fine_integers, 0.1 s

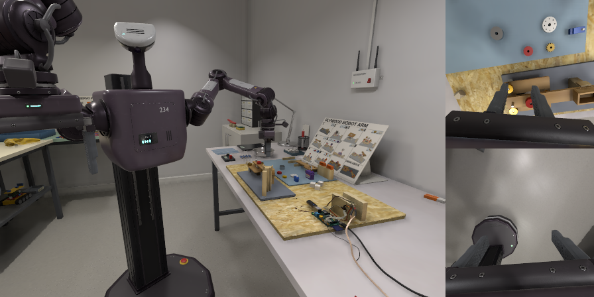R 425 -323 298, 0 0 -100, 0 -100 0, 110. L 211 545 125, 0 0 -100, 72 -69 0, 40. Base. Camera 847 -339 410, -72 66 -23, 68 73 -3
42550,-32265,29796,-31412,6,34,11000,21145,54519,12467,28900,12279,-34,3951,0,0,0

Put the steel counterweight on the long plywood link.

42509,-32300,29813,-31405,4,14,11000,21640,56872,12210,25905,17815,14,3951,-1,-11,-1
